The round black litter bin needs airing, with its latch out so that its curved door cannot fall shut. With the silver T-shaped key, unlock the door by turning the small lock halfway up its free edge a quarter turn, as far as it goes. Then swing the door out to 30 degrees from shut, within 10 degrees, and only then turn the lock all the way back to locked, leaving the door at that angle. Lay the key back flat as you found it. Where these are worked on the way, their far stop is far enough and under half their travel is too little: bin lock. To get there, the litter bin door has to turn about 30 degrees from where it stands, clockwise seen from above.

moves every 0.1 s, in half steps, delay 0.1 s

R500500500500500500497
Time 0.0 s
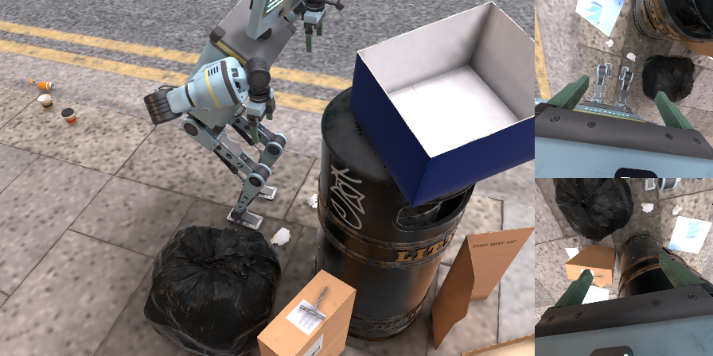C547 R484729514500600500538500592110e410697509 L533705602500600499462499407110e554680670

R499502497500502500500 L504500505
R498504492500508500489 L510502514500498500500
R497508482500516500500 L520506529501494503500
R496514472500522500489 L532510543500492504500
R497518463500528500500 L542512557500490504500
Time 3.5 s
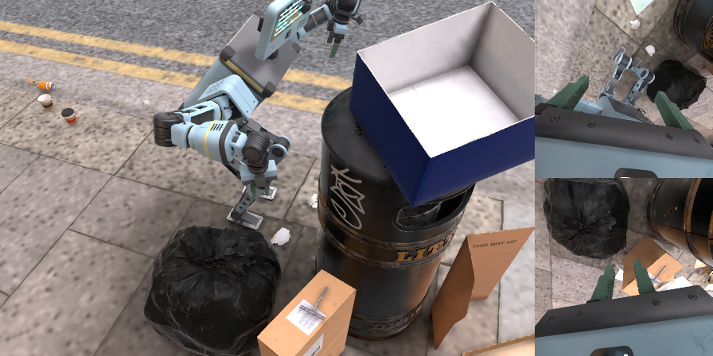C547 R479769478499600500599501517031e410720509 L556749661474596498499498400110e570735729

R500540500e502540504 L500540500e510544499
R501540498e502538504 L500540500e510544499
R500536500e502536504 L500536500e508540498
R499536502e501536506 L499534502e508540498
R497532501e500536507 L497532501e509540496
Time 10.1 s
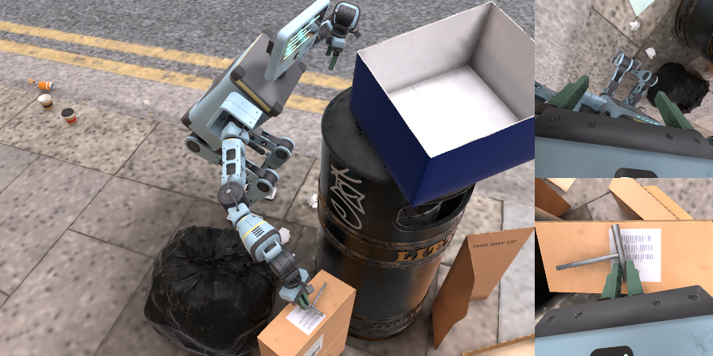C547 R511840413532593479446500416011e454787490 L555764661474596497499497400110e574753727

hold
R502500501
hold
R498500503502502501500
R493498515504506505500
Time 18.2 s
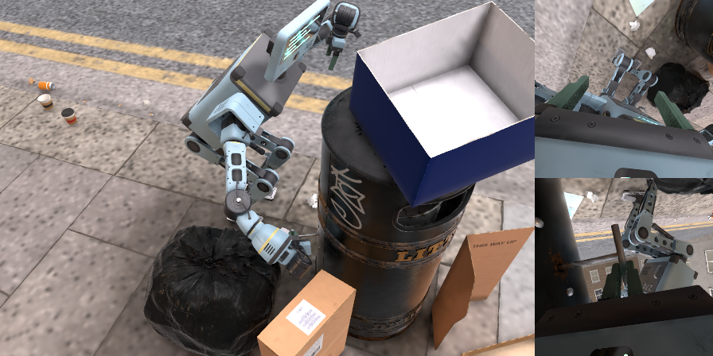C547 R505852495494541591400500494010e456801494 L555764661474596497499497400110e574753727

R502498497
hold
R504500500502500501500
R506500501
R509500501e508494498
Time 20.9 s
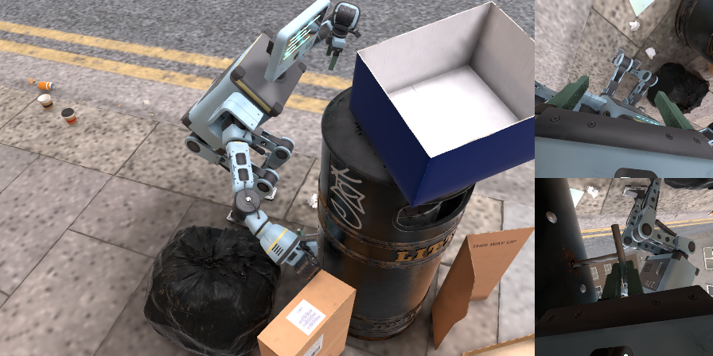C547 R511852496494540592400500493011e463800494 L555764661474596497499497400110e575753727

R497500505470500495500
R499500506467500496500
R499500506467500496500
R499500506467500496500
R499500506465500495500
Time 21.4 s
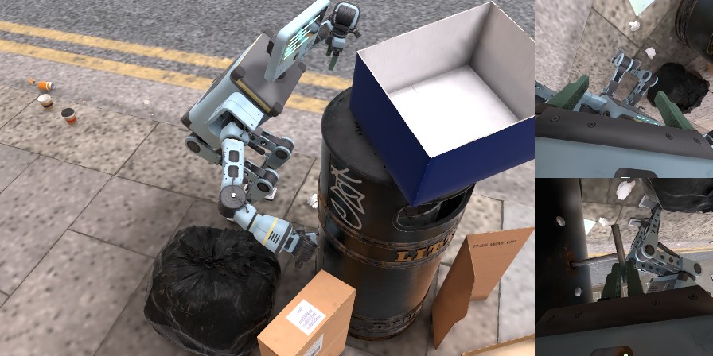C547 R511852497495564576400500493011e451792491 L555764661474596497499497400110e575753727

R499500506465500495500
R500500504468500494500
R500500504470498495500
R500502504467498496500
R500502504465498495500
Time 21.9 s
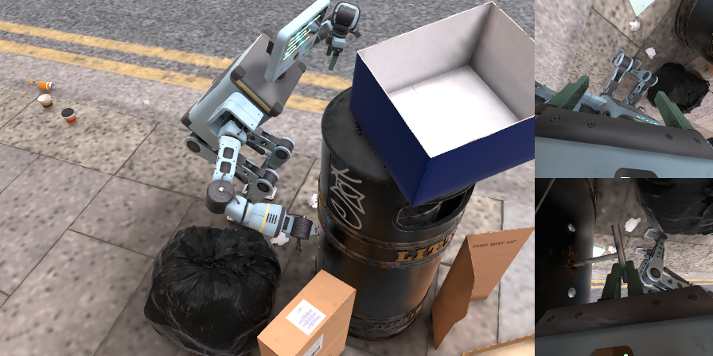C547 R511853498497586551400501494011e442784491 L555764661474596497499497400110e575753727

R500502504467498496500
R500502504467498496500
R500502504467498496500
R500502504467498496500
R500502504467498496500
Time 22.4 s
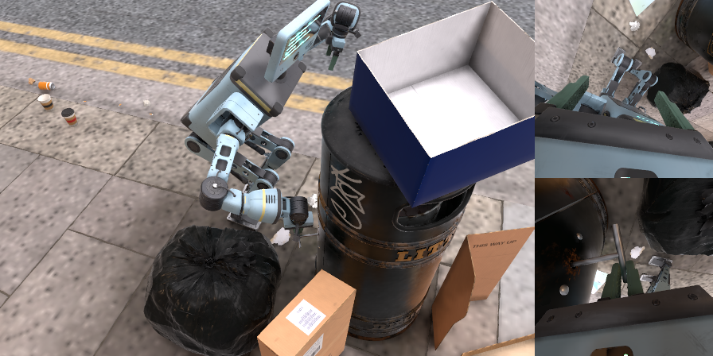C547 R510855499499598520400501493011e437780491 L555764661474596497499497400110e575753727

R500502504467498496500
R500502504467498496500
R500504504466498498500
R500504504466496498500
R501504503467496496500
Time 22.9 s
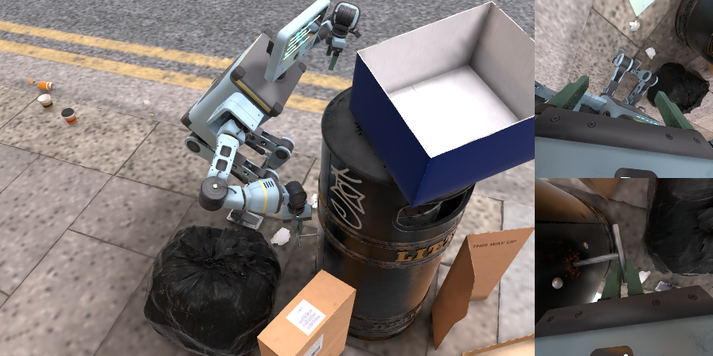C547 R510856500502599487400501494011e437781491 L555764661474597497499497400110e575753727

R501504503467498496500
R501506503466498498500
R502506501466496498500
R502506501466496498500e528528501
R502504501466498498500
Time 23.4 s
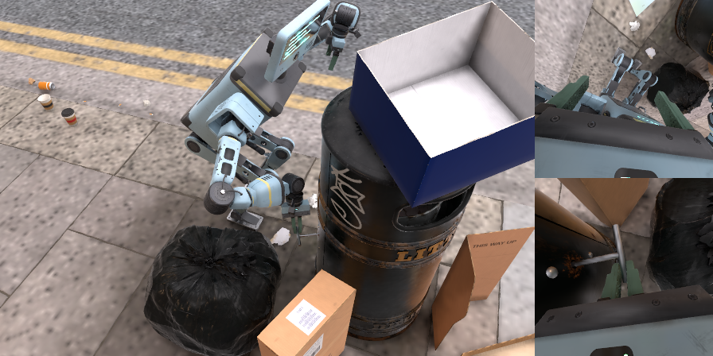C547 R510858500505590456400502493011e442788491 L555764661474597497499497400110e575753727

R502504501472498499500
R502502501481498500500
R502502501490498501500
hold
R502500501
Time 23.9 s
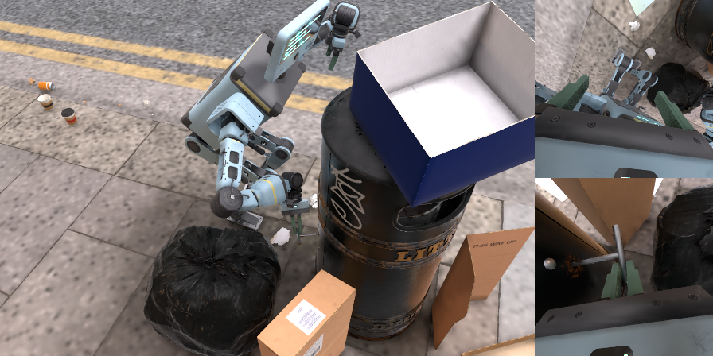C547 R510859500506578438400502493011e447794492 L555764661474597497499497400110e575753727

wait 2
R502502501 L500496500
Re503498502 L499490502e497490501
Re504492505 L499484502e496482502
Re503490507 L500480500e493478503
Re503488507 L500476500e493474503
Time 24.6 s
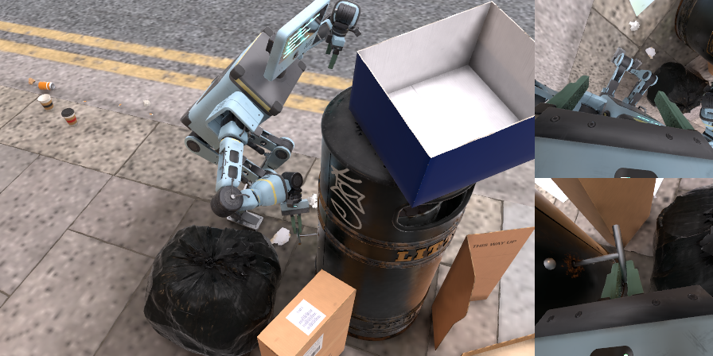C547 R510859500506578437400502493011e448793492 L555762661474597497499497400110e574751728

Re505486508 L500472500e492468502
R501504503e506482509 L500466500e491464504
Re505480510 L500464500e492462502
Re504478512 L500462500e491458504
R501504503e506478513 L500460500e491456504
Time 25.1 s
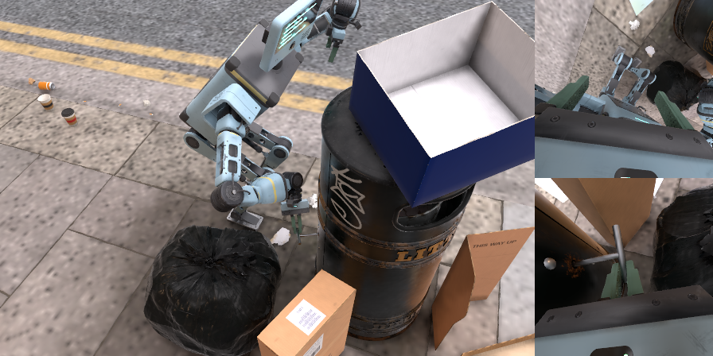C547 R510859500506577437400502493011e448788494 L555753661474596497499497400110e572742728

Re506478513 L500460500e491456504
R501502503e506478513 L500460500e491456504
Re506478513 L502460501e491456504
Re506480513 L502460501e492458502
R501502503e506480513 L500464500e492460502
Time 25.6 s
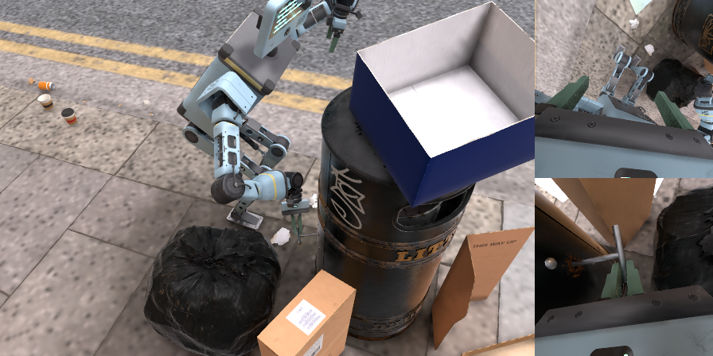C547 R510859499506578437400502493011e450781498 L555741661474596497499497400110e569729729

Re507482511 L500466500e493464500
Re505484510 L500470500e494468501
Re504488509 L503474499e494472501
R500500504e503490507 L503478499e494476501
Re502492504 L500484500e497482501
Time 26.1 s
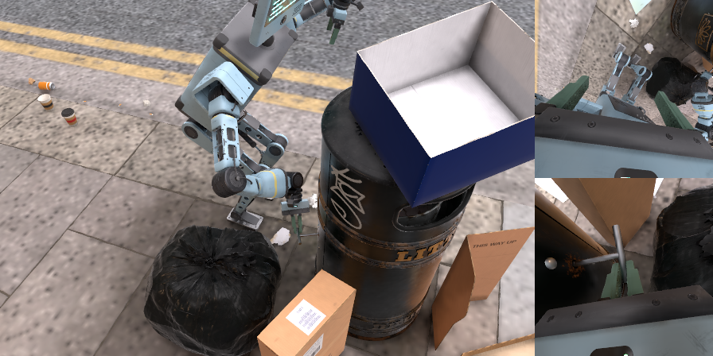C547 R510859499506577437400502493011e451777501 L555733661474596497499497400110e567720729

L500488500e497486501
Le500496500
hold
hold
hold
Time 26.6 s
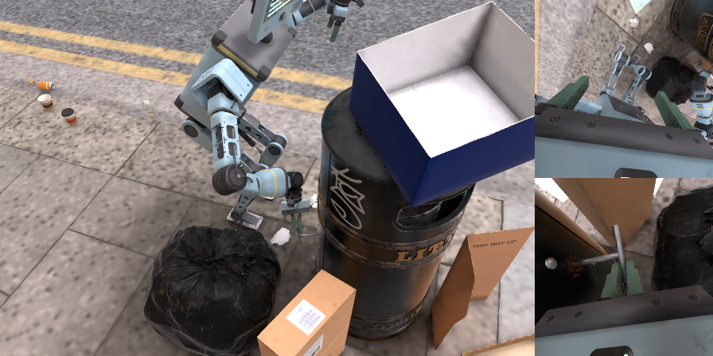C547 R510859500506577437400502493011e452775502 L555730661474596497499497400110e567717729

R499498506508498503500
R497496512515498502500
R494496525518502502500
R489496536520504503500
R487498546521506504500
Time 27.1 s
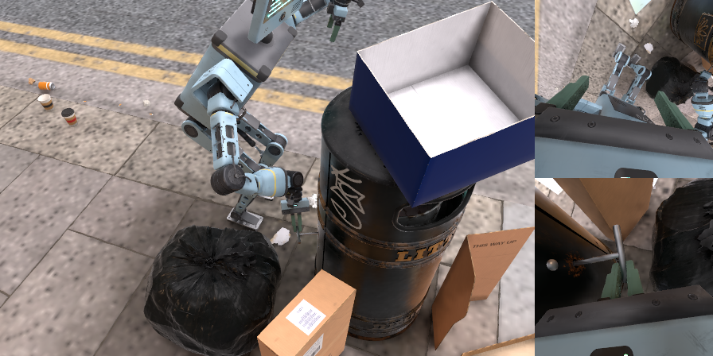C547 R510858502505582444400502495011e451774501 L555730661474597497499497400110e567717729

R487498558520506503500
R488498568520508503500
R487498577520510503500
R490498584513510501500
R491500589506512501500e531530519
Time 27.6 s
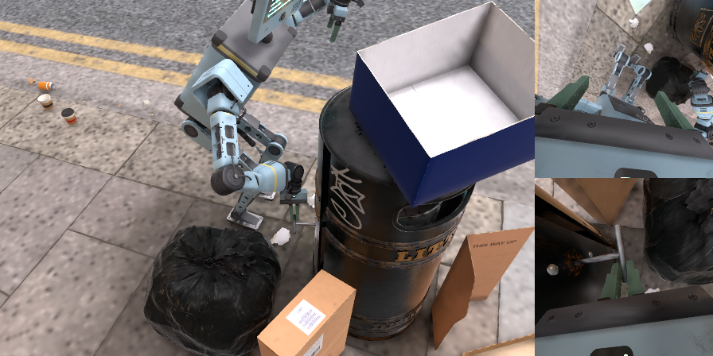C547 R508857517499591458400502506011e451775501 L555730661474596497499497400110e567717729

R497500592503512502500
R500500594503514502500
R503500596503514502500
R504500595502514501500
R508500592502514501500
